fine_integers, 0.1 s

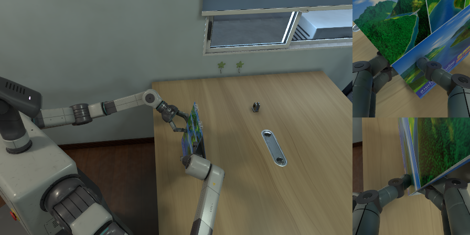R 556 -320 155, 48 44 -76, 62 -78 -6, 0, tips 0 -7 144, 12 9 146, -12 9 146. L 671 -209 186, 20 -82 -54, -97 -8 -22, 16, tips 0 17 144, 12 -17 146, -12 -17 146. Camera 64 -638 1059, 53 43 -73, 63 -78 0
55643,-32032,15520,-25646,-8600,-9167,0,0,-679,14418,1152,878,14594,-1151,887,14588,67116,-20938,18611,16684,-17254,11243,1625,0,1652,14442,1151,-1661,14598,-1151,-1704,14625

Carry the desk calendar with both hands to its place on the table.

57706,-31029,15651,-25345,-8988,-9156,0,0,1258,13264,1151,-794,13804,-1151,-910,13691,68829,-19661,18525,17156,-17060,11452,140,0,1028,14195,1152,-1092,14427,-1151,-1081,14415
